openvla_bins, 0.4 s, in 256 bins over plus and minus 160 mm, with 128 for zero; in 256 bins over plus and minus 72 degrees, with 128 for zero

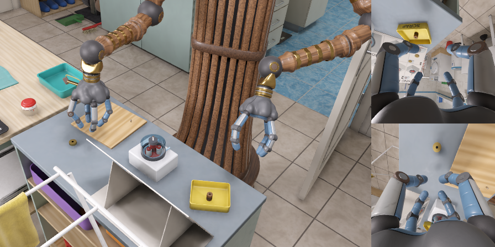R -359 -1 1413, -15 85 50, 91 -8 40, 47, tips 0 -33 179, 33 0 179, 0 33 179, -33 0 179. L 217 83 1283, -25 97 2, 74 18 65, 99, tips 0 59 179, 60 0 179, 0 -60 179, -59 0 178. Camera 1069, 5 -76 -64

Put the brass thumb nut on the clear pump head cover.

69 144 164 145 121 113 62 128 128 128 128 128 128 128 128 128 128 128 128 127 128 128 128 128 128 130 128 128 128 128 128 128 128 128 128 128 128 128
